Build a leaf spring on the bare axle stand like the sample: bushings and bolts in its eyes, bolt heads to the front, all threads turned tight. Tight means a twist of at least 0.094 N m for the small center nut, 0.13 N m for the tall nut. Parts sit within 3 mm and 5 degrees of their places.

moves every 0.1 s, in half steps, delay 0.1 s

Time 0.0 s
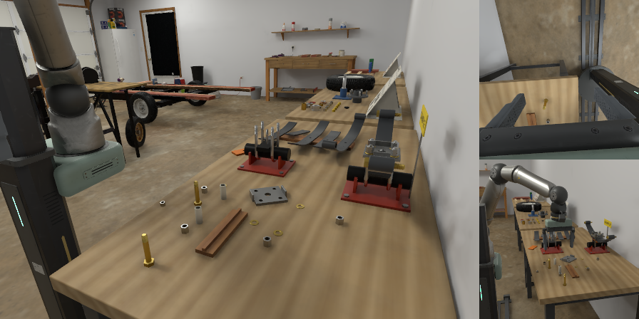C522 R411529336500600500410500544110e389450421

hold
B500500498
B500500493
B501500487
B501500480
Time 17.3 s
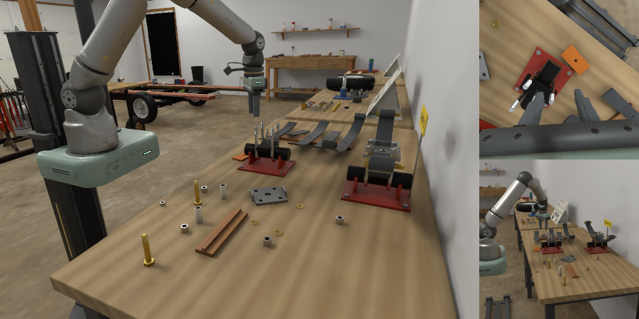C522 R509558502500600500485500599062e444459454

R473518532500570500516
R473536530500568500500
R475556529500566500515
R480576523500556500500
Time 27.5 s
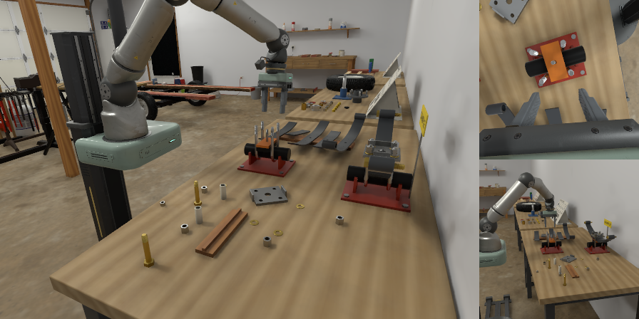C522 R528556504493599488421502561062e459461474

B501568500
B501569501
B501568501
B501566500
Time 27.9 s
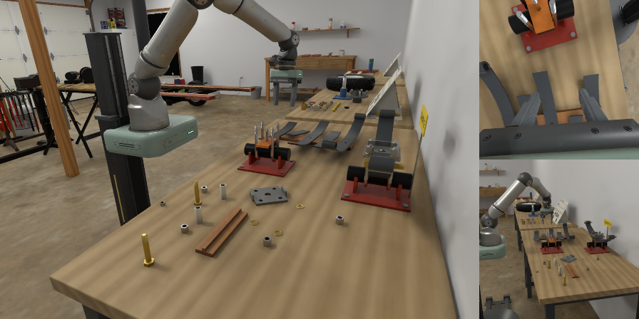C522 R544556534493599488421502561062e475461508

B501563500
B501559501
B501554501
B501548500
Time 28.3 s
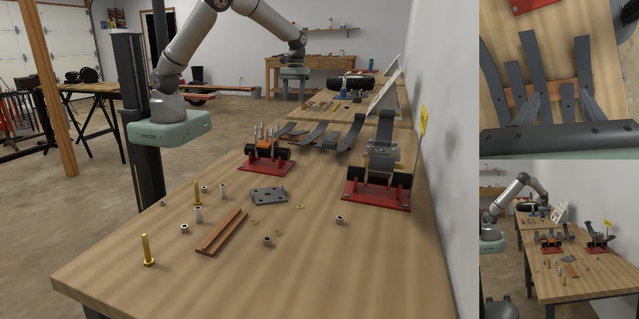C522 R554556556493599488421502561062e485461526

B501541500
B501534500
B501526500
B500517500
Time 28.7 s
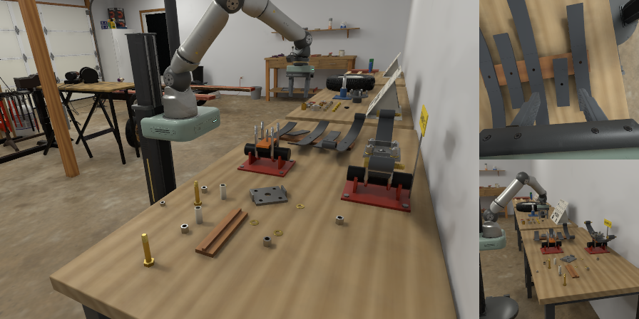C522 R563556573493599488421502561062e493461543

B500508501
hold
hold
hold
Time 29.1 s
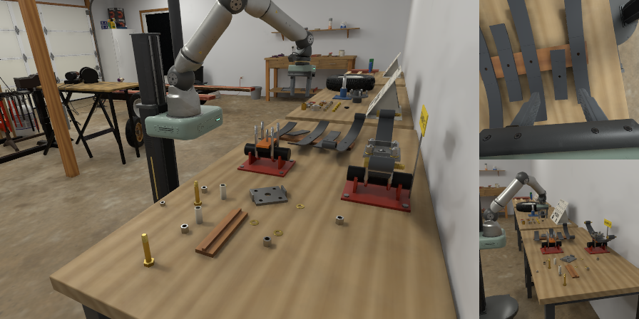C522 R565556577493599488421502561062e495461547

hold
R500504500
R500524500
R502552500
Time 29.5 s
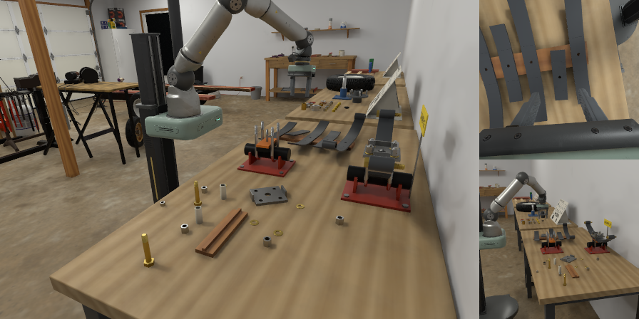C522 R565557577493599488421502561062e496462547

R502580500
R500600500
R500608500
R502604500e543552496
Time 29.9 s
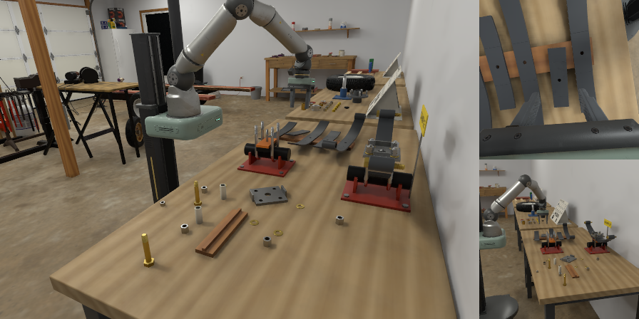C522 R565576577493599488421501561062e504470547

R502582500e535544495
R500556500
R500526500
R500508500
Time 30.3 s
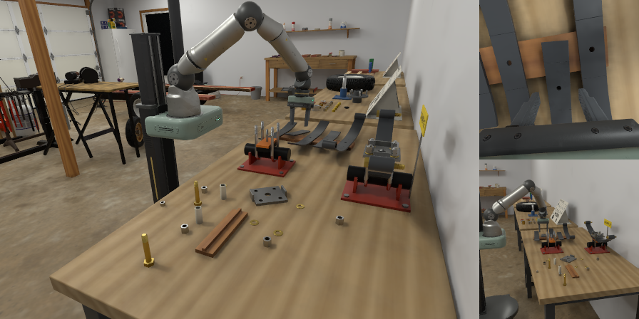C522 R565591577493599488421501561062e510477547

hold
hold
R498516498496502501500
R499532496493502503500
